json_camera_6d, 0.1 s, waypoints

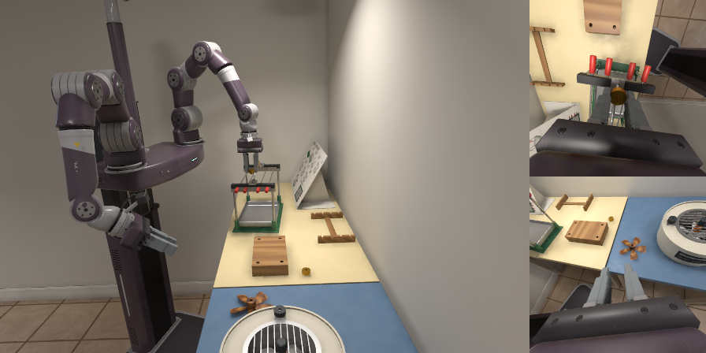R -250 183 833, 75 50 44, 35 26 -90, 26. L -53 -30 1264, 5 95 31, -99 1 13, 27. Base. Camera 631, -5 -95 -30
{"right": {"position": [-0.250, 0.183, 0.833], "rotation": [0.561, -0.828, -0.026, 0.348, 0.264, -0.900], "gripper": 0.026}, "left": {"position": [-0.053, -0.030, 1.264], "rotation": [-0.122, 0.310, -0.943, -0.991, 0.006, 0.131], "gripper": 0.027}, "base": [0.000, 0.000, 0.000]}

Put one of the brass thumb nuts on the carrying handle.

{"right": {"position": [-0.249, 0.184, 0.833], "rotation": [0.561, -0.827, -0.023, 0.352, 0.263, -0.898], "gripper": 0.026}, "left": {"position": [-0.051, -0.016, 1.270], "rotation": [-0.115, 0.310, -0.944, -0.992, 0.008, 0.124], "gripper": 0.000}, "base": [0.000, 0.000, 0.000]}
